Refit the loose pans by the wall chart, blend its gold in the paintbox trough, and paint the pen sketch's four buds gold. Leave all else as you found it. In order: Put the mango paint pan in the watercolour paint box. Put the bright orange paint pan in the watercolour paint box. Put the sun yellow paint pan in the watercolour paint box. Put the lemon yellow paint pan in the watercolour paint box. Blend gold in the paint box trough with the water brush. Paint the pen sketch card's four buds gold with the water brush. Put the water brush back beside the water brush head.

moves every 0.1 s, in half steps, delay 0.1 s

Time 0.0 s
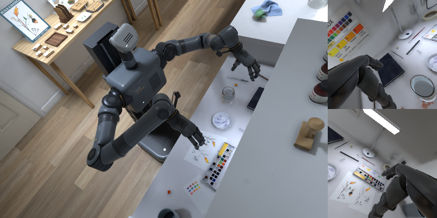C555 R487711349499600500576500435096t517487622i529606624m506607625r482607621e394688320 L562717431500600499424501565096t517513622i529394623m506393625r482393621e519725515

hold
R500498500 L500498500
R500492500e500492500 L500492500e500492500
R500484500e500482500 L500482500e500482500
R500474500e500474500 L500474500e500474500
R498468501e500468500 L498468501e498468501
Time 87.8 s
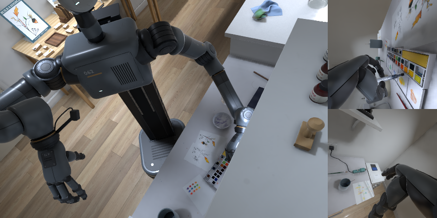C555 R411634289500600500517500401096t517487622i529606623m506607625r482607621e321610326 L538747324526566429588514546001t517467608i525443609m506456569r487459562e514677436

L454486487
L432496479
L424502475
L433506477
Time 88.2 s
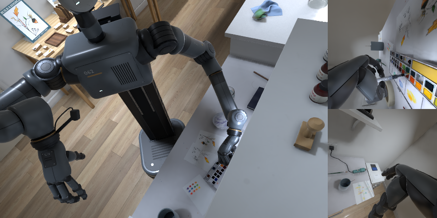C555 R411634289500600500517500401096t517487622i529606623m506607625r482607621e321610326 L525746320526566429588514546001t517467608i525443609m506456569r487459562e512678438

L458516486
L483524496
L497518499
L502508499
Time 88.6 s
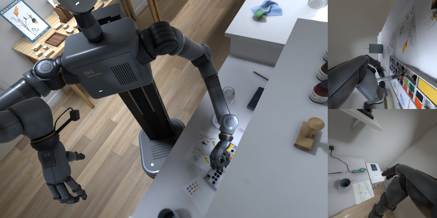C555 R411634289500600500517500401096t517487622i529606623m506607625r482607621e321610326 L519750318526566429588514546001t517467608i525443609m506456569r487459562e509680436

L506502501
L505502504
L499500503
L494500499
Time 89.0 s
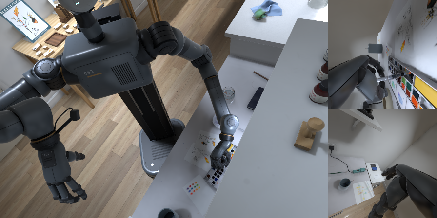C555 R411634289500600500517500401096t517487622i529606623m506607625r482607621e321610326 L520750319526566429588514545001t517467608i525443609m506456569r487459562e509681436

L494500494
L496500490
L501500494
L506500501
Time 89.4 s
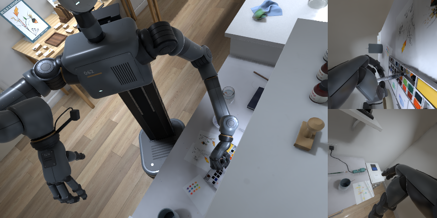C555 R411634289500600500517500401096t517487622i529606623m506607625r482607621e321610326 L519750317526566429588514545001t517467608i525443609m506456569r487459562e509681435

L505498504
hold
hold
hold
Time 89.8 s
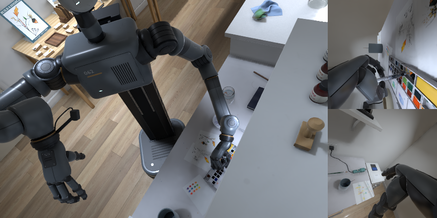C555 R411634289500600500517500401096t517487622i529606623m506607625r482607621e321610326 L520750318526566429588514546001t517467608i525443609m506456569r487459562e509681435

L499488503
L505476504
L526478507
L547486510
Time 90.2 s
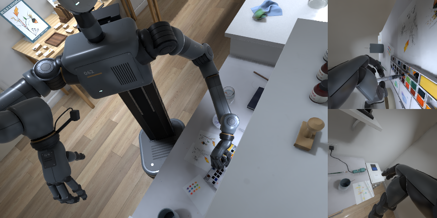C555 R411634289500600500517500401096t517487622i529606623m506607625r482607621e321610326 L522746318526566429588514546001t517467608i525443609m506456569r487459562e511679437

L561494513
L561498511
L545506507
L524514504
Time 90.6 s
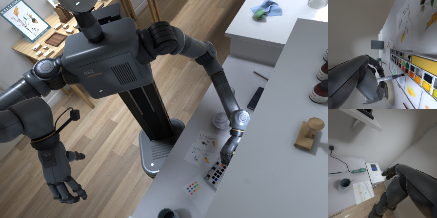C555 R412634289500600500517500401096t517487622i529606623m506607625r482607621e321610326 L534746321526566429588514545001t517467608i525443609m506456569r487459562e514677435

L508512502
L503508501
L504504500
L507500500
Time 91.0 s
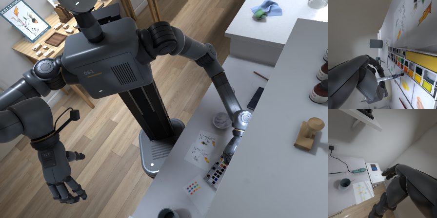C555 R411634289500600500517500401096t517487622i529606623m506607625r482607621e321610326 L535748321526566429588514546001t517467608i525443609m506456569r487459562e514678434

L507498503
L503500508
L495500508
L491500501
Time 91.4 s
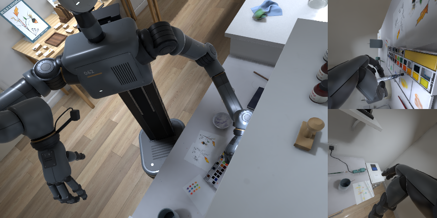C555 R411634289500600500517500401096t517487622i529606623m506607625r482607621e321610326 L536748322526566429588514545001t517467608i525443609m506456569r487459562e514678435

L494500494
L497500492
L504500495
L507500500
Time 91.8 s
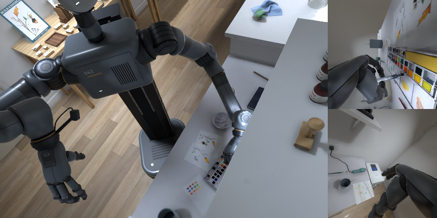C555 R411634289500600500517500401096t517487622i529606623m506607625r482607621e321610326 L535748321526566429588514546001t517467608i525443609m506456569r487459562e514678434

L506498506
L503498508
L496500505
L493500500
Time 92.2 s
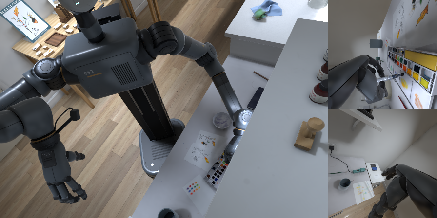C555 R411634289500600500517500401096t517487622i529606623m506607625r482607621e321610326 L536748322526566429588514546001t517467608i525443609m506456569r487459562e514678435

L492500495
L497500492
L504500495
L507500500
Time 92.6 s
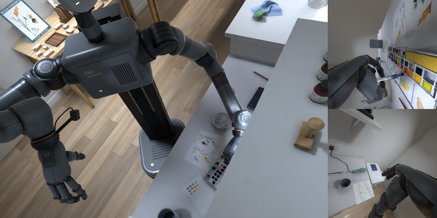C555 R411634289500600500517500401096t517487622i529606623m506607625r482607621e321610326 L535748321526566429588514546001t517467608i525443609m506456569r487459562e514678434

L506500501
hold
hold
hold
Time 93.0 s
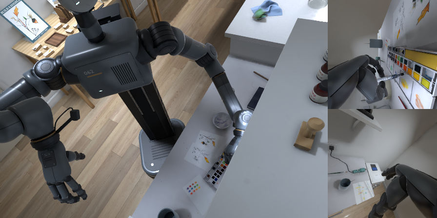C555 R411634289500600500517500401096t517487622i529606623m506607625r482607621e321610326 L536748321526566429588514545001t517467608i525443609m506456569r487459562e514678434

L500500504
L500498507
L493488504
L483480499
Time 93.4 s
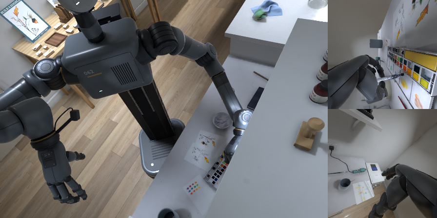C555 R411634289500600500517500401096t517487622i529606623m506607625r482607621e321610326 L536748322526566429588514546001t517467608i525443609m506456569r487459562e514678435

L460486493e489502512
L436496486
L430502483
L438506485
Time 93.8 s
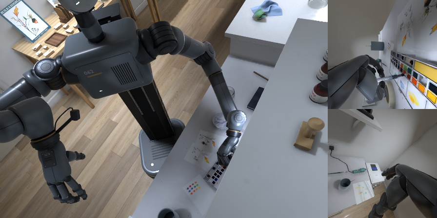C555 R411634289500600500517500401096t517487622i529606623m506607625r482607621e321610326 L524746319526566429588514546001t517467608i525443609m506456569r487459562e511678437

L463516490
L486524497
L499520498
L502510499
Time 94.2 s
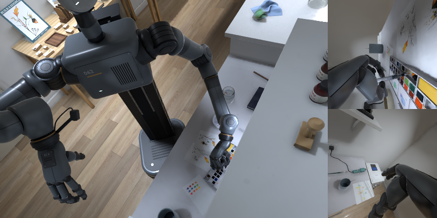C555 R411634289500600500517500401096t517487622i529606623m506607625r482607621e321610326 L519750318526566429588514546001t517467608i525443609m506456569r487459562e509681436

L504502502
L503500505
L499500503
L496500498
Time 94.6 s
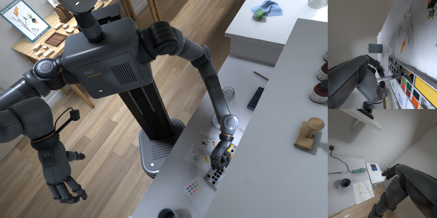C555 R411634289500600500517500401096t517487622i529606623m506607625r482607621e321610326 L520750318526566429588514545001t517467608i525443609m506456569r487459562e509681436

L494500494
L495498492
L501500497
L507500503
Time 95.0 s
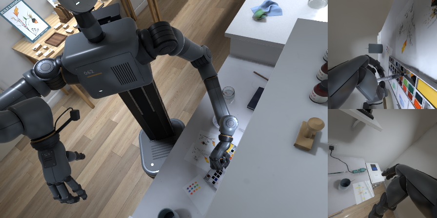C555 R411634289500600500517500401096t517487622i529606623m506607625r482607621e321610326 L519750317526566429588514545001t517467608i525443609m506456569r487459562e509681435

L507500507
L504500507
L499500503
L494500499
